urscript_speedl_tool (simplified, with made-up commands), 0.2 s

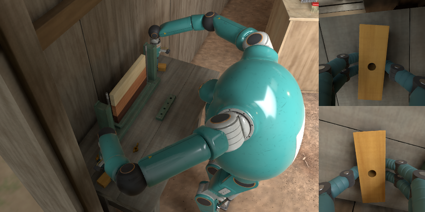R -26 1140 1314, 0 100 0, -14 0 -99, 34, tips 0 -26 145, 12 25 146, -12 25 146. L -218 1140 615, -8 99 -12, -83 0 56, 34, tips 0 26 145, 12 -25 146, -12 -25 146. Base. Camera 1162, 0 75 66, 100 0 0

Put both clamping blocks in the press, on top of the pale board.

right: speedl(in_tool([0.005, -0.001, -0.099, 0.00, 0.00, -0.04]), a=5)
right: rq_move(216)
right: set_thumb([0.000, 0.000, 0.000])
right: set_index([0.000, 0.000, 0.000])
right: set_middle([0.000, 0.000, 0.000])
left: speedl(in_tool([0.005, -0.005, -0.051, 0.00, 0.00, 0.00]), a=5)
left: rq_move(216)
left: set_thumb([0.000, 0.000, 0.000])
left: set_index([0.000, 0.000, 0.000])
left: set_middle([0.000, 0.000, 0.000])
set_base([0.000, 0.000, 0.00])
